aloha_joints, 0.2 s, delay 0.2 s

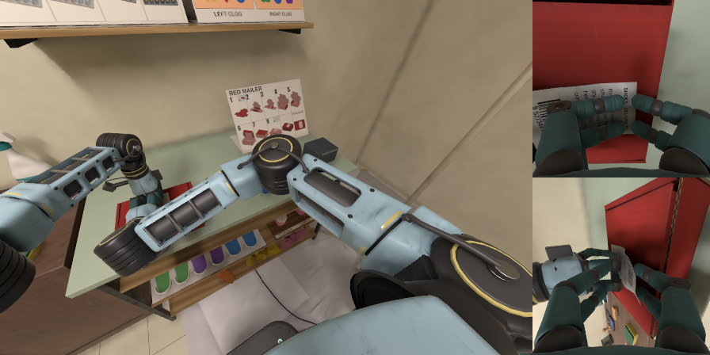R joints 89 -4 -105 89 -147 86 107, 539 115 121, 83 -3 -55, -55 3 -83, 30, tips 19 -23 130, 19 23 131, -19 28 131, -19 -28 130. L joints 89 7 -99 40 -85 84 31, 617 115 73, 1 0 -100, 100 -4 1, 7, tips 19 19 107, 19 -4 106, -19 -3 106, -19 20 107. Torso joints 652. Base. Head -29 45. Camera 124 -18 549, 62 -36 -70, -48 -87 1
[1.558, 0.114, -1.721, 0.702, -1.485, 1.462, 0.549, 0.06, 0.019, 0.019, 0.107, 0.019, -0.004, 0.106, -0.019, -0.003, 0.106, -0.019, 0.020, 0.107, 1.555, -0.066, -1.825, 1.557, -2.570, 1.499, 1.859, 0.27, 0.019, -0.023, 0.130, 0.019, 0.023, 0.131, -0.019, 0.028, 0.131, -0.019, -0.028, 0.130, 0.652, 0.000, 0.000, 0.000, -0.506, 0.777]

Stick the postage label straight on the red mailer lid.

[1.539, 0.108, -1.725, 0.687, -1.481, 1.455, 0.537, 0.00, 0.019, 0.012, 0.105, 0.019, 0.000, 0.103, -0.019, 0.002, 0.103, -0.019, 0.010, 0.103, 1.583, -0.074, -1.815, 1.729, -2.538, 1.645, 1.948, 0.24, 0.019, -0.022, 0.130, 0.019, 0.022, 0.130, -0.019, 0.029, 0.131, -0.019, -0.022, 0.131, 0.652, 0.000, 0.000, 0.000, -0.503, 0.779]
